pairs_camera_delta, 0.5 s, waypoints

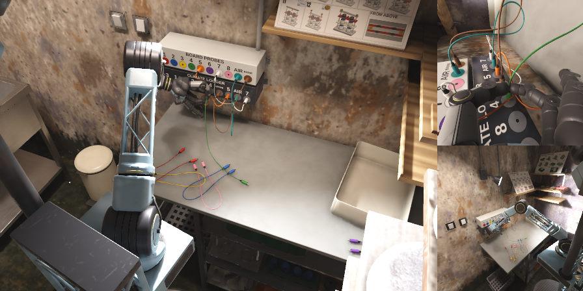R -44 -222 1612, 93 25 26, -36 54 76, 0, tips 0 -14 158, 30 104 172, 0 9 161, -30 104 173. Base. Camera 1239, -2 -70 -72

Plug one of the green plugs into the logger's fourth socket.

position x=+0 y=-7 z=+6 rotation rx=+0.1 ry=-0.1 rz=-0.2 thumb thumb_x=+0 thumb_y=+19 thumb_z=-13 index index_x=+0 index_y=-10 index_z=+4 middle middle_x=+0 middle_y=-30 middle_z=-23 ring ring_x=+0 ring_y=+4 ring_z=-3 | base forward=+0 left=+0 turn_left=+0.0
